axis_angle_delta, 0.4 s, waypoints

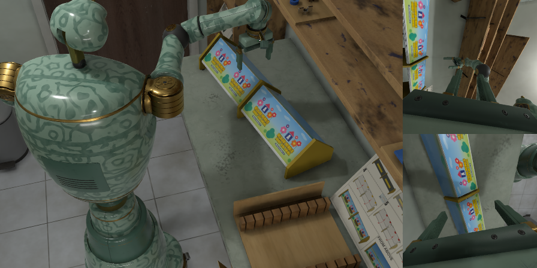R 410 -479 291, 0 -1 -100, -59 81 -1, 110. L 381 -49 152, 29 -71 64, -23 60 77, 36. Base. Camera -908 -519 1357, 66 12 -74, 16 -99 -2

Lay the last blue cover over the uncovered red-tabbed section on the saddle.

done
